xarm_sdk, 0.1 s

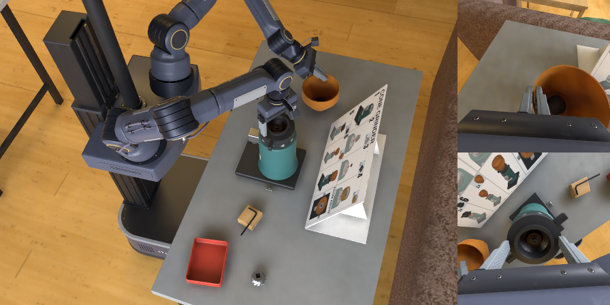R 494 -39 249, -1 0 -100, -64 -77 0, 94. L 581 313 90, 71 6 -71, 9 -100 0, 6. Base. Camera 714 -918 1503, -22 50 -84, 96 28 -9
right.set_servo_cartesian([493.5, -39.1, 249.2, 179.8, 0.3, -39.9])
right.set_gripper_position(726)
left.set_servo_cartesian([580.8, 312.5, 89.6, 179.9, -45.1, 5.0])
left.set_gripper_position(45)
base.move(0.0, 0.0, 0.0)

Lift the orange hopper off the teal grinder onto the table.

right.set_servo_cartesian([493.4, -39.8, 249.5, 179.9, -0.2, -66.9])
left.set_servo_cartesian([580.4, 313.0, 88.5, 179.8, -45.0, 5.0])
left.set_gripper_position(246)
base.move(0.1, 0.0, 0.0)
